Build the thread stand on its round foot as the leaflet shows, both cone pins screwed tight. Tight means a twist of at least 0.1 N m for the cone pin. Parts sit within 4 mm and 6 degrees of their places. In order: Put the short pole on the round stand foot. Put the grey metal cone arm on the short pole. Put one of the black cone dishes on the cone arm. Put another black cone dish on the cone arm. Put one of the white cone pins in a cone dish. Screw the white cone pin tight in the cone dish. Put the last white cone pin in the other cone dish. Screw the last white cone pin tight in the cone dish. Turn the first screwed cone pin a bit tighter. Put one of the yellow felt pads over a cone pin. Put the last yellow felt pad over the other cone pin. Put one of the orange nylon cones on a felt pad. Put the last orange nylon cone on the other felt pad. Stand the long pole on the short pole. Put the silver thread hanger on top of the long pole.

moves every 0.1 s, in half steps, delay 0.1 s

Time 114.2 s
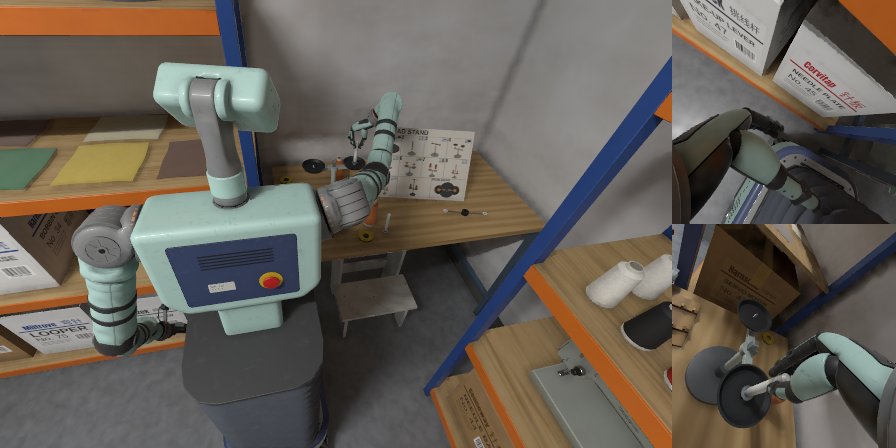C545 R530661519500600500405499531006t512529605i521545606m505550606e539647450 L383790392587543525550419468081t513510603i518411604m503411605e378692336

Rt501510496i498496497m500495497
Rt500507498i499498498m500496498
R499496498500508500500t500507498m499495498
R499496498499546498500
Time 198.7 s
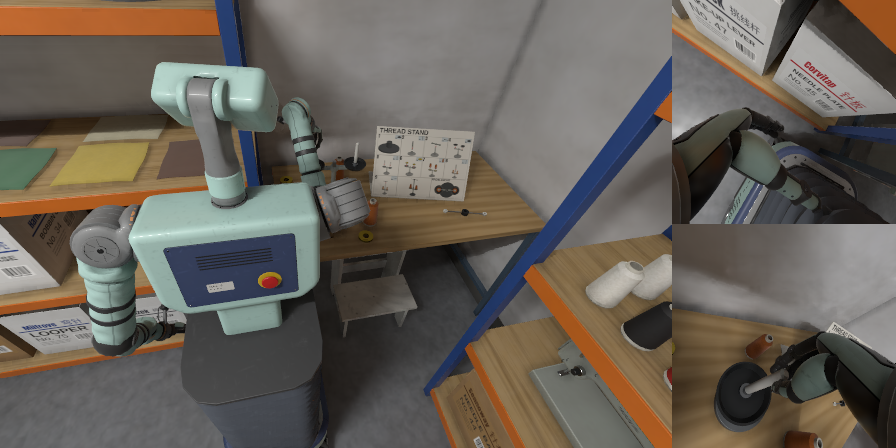C545 R488661510500600500554500584001t509533604i521549606m504545604e497667442 L383790392587543525549419468081t513510603i518411604m503411605e378692336

R502498499501396502500t498499499i499500499m500503500e623498509
R501498497498396501500t499498499i500501499m500504500
R501496497498396501500t500495500i500503500m500505501
R502496499498404505500t503488501i500510500m500511501
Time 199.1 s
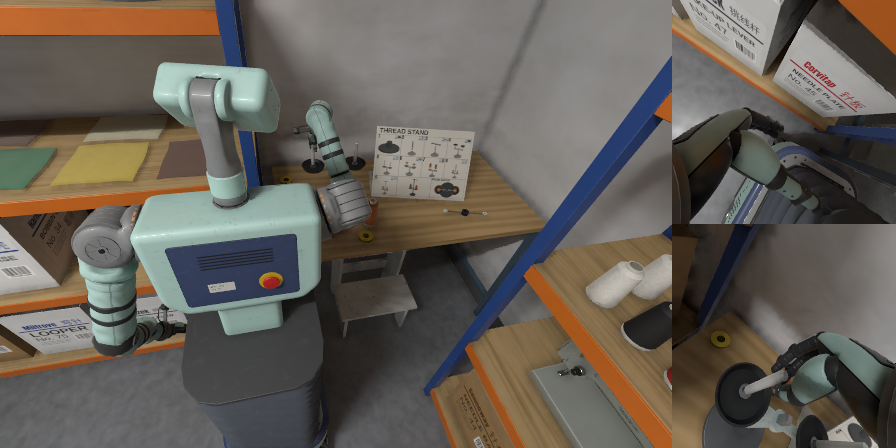C545 R488661510501600500478501598006t506531603i521551605m504549604e521668443 L383790392587543525550419468081t513510603i518411604m503411605e378692336

R504496498494440516500t505488501m501511501
R504496500488478526500
R505498502483496530500t503496501
R505500502480500529500i499501500m500502500
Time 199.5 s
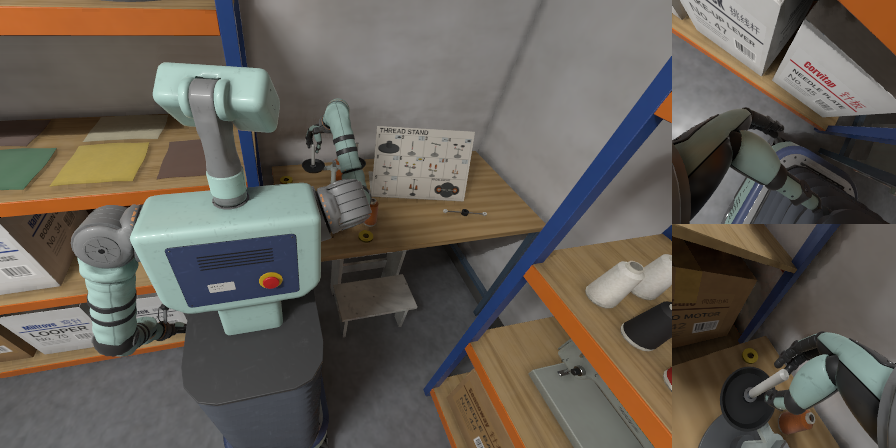C545 R488661510489599493444500583028t511519604i521560605m505560605e527665443 L383790392587543525550419468081t513510603i518411604m503411605e378692336

R506500499480500529500
R506500499482500528500t501500500e496500502
R505500502481500526500
R503500501481500526500
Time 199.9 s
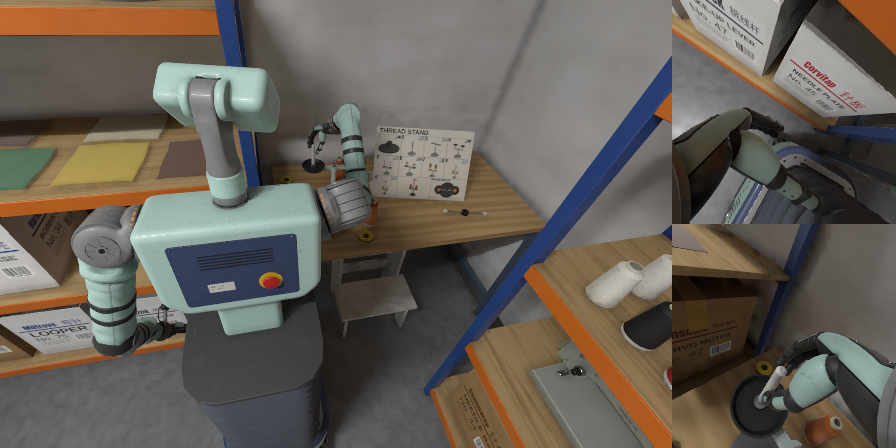C545 R489662510467592478444500583030t512518605i520561605m505561605e528665443 L383790392587543525550419468081t513510603i518411604m503411605e378692336

R504502500482502528500
R504502500482502528500
R504502500481500526500
R504502500483500525500
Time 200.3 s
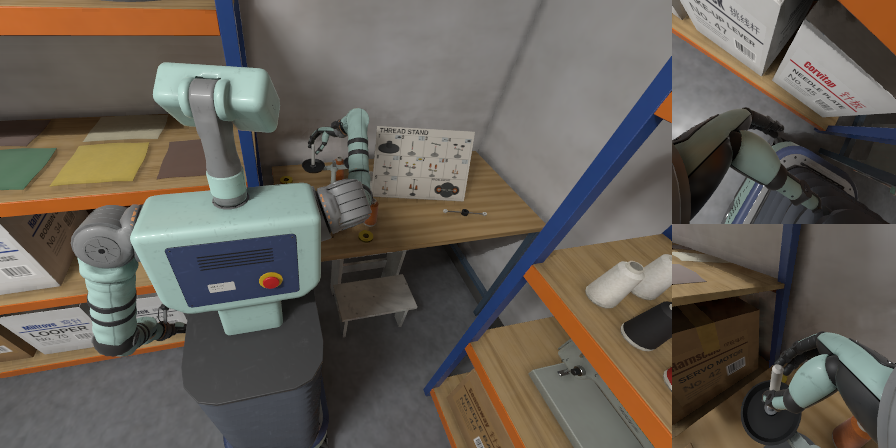C545 R489662511449579466445500583030t513518604i520561605m505561605e528665444 L383790392587543525550419468081t513510603i518411604m503411605e378692336

R502500499490500516500
hold
hold
hold
hold
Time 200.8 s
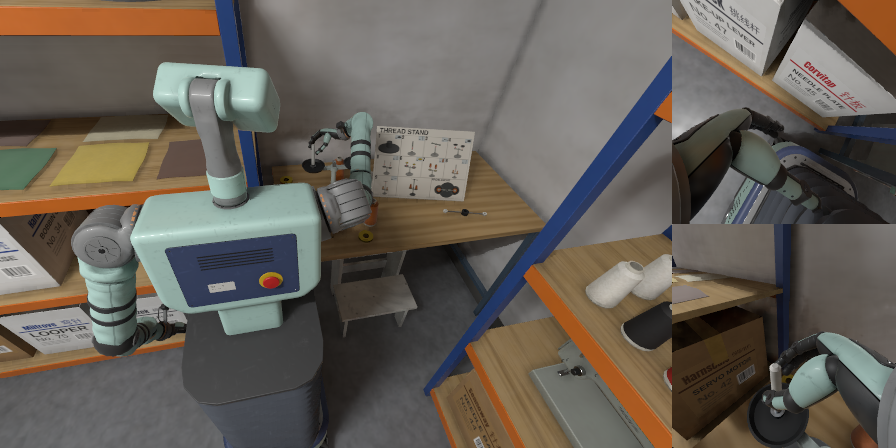C545 R489663511442571461445500583030t513518604i520561605m505561605e529664444 L383790392587543525550419468081t513510603i518411604m503411605e378692336

R499498498t500501500i500499500m500499500
R497498499t501506499m500498500
Rt500502500
Rt500504500i500496500m500496500
Rt500503500m500496500
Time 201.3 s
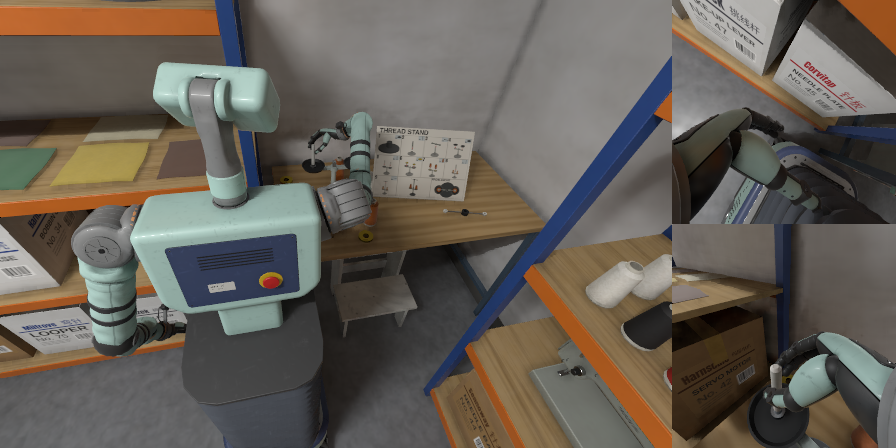C545 R489663511442572461445500583026t513521604i520560605m505559605e528664444 L383790392587543525550419468081t513510603i518411604m503411605e378692336

Rt500504500m500496500
Rt500503500i500497500m500496500
Rt500503500i500497500m500496500
Rt500503500i500497500m500496500
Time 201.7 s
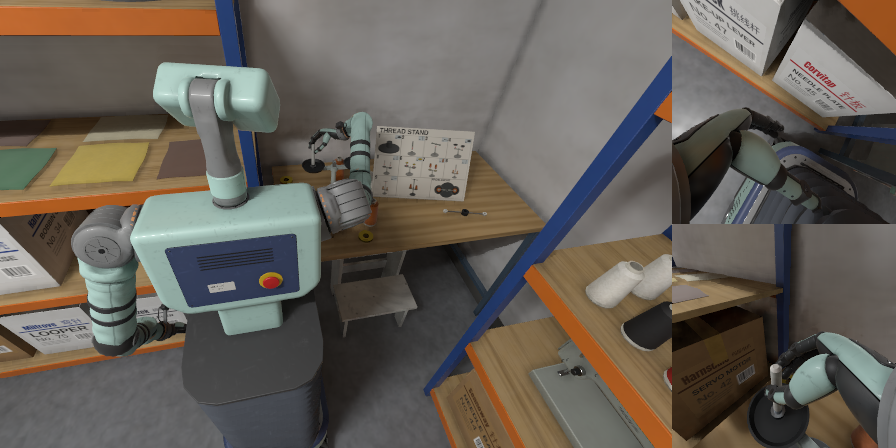C545 R489663511442572462445500583017t513525604i520555605m505554605e528664444 L383790392587543525550419468081t513510603i518411604m503411605e378692336

Rt500504500i500496500m500496500
Rm500496500
Rt500504500i500496500m501496500
Rt500499500i500496500m500501500
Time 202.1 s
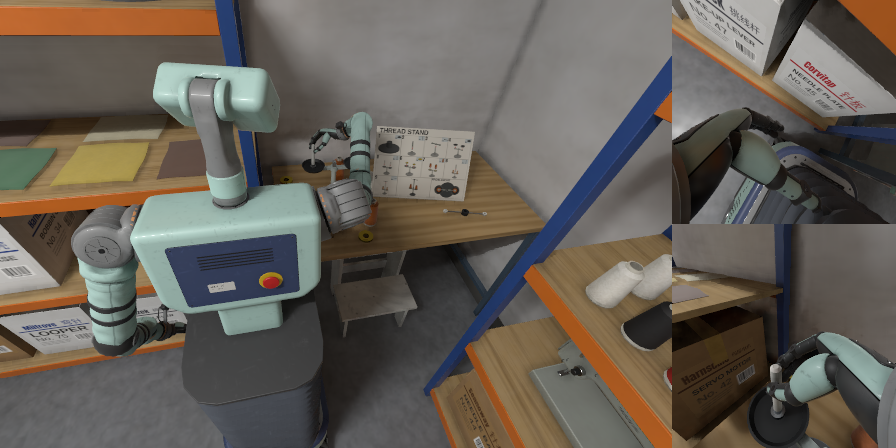C545 R489663511442572462445500583010t513528605i520551605m505550605e528664444 L383790392587543525550419468081t513510603i518411604m503411605e378692336

R501496497500502500500i500496500m500501500
R500496496500514500500t500508498i500498500m500496499e494518487
R502498495500528500500t501518494i499495498m500491497
R501498493500536500500t502521492i498493497m499490496
